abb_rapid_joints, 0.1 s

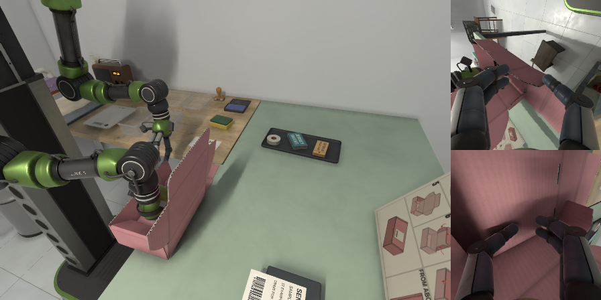R joints -19 5 91 -8 -96 -71, 487 -28 28, 5 53 -84, -2 85 53, 27, tips 0 -21 144, 12 23 146, -12 23 147. L joints 2 -25 122 6 -89 -81, 348 122 70, 23 -70 -67, -4 68 -73, 55, tips 0 37 146, 12 -35 147, -12 -36 147. Torso joints 701. Base. Camera 818 -402 588, -31 74 -59, 93 36 -4
T_ROB_R: MoveAbsJ [-18.7,5.2,91.3,-8.3,-96.2,-71.3], vmax, fine, tool0;
T_ROB_R: g_MoveTo 26.8;
T_ROB_R: Set_thumb [0.0,-20.8,144.3];
T_ROB_R: Set_index [11.5,23.0,146.4];
T_ROB_R: Set_middle [-11.5,23.2,146.8];
T_ROB_L: MoveAbsJ [2.5,-25.1,122.2,6.0,-88.7,-81.3], vmax, fine, tool0;
T_ROB_L: g_MoveTo 54.8;
T_ROB_L: Set_thumb [0.0,36.7,145.5];
T_ROB_L: Set_index [11.5,-34.9,147.0];
T_ROB_L: Set_middle [-11.5,-35.6,146.6];
Set_torso [701.2];
Set_base [0.0,0.0,0.0];

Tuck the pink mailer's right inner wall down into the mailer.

T_ROB_R: MoveAbsJ [-18.6,5.2,90.6,-7.9,-95.5,-71.3], vmax, fine, tool0;
T_ROB_R: g_MoveTo 36.0;
T_ROB_R: Set_thumb [0.0,-29.4,146.3];
T_ROB_R: Set_index [11.5,23.1,146.3];
T_ROB_R: Set_middle [-11.5,23.3,146.7];
T_ROB_L: MoveAbsJ [2.6,-25.1,122.2,6.2,-88.7,-81.4], vmax, fine, tool0;
T_ROB_L: g_MoveTo 55.4;
T_ROB_L: Set_thumb [0.0,37.5,145.2];
T_ROB_L: Set_index [11.5,-35.1,147.0];
T_ROB_L: Set_middle [-11.5,-35.1,146.5];
Set_base [-0.1,-0.1,0.0];
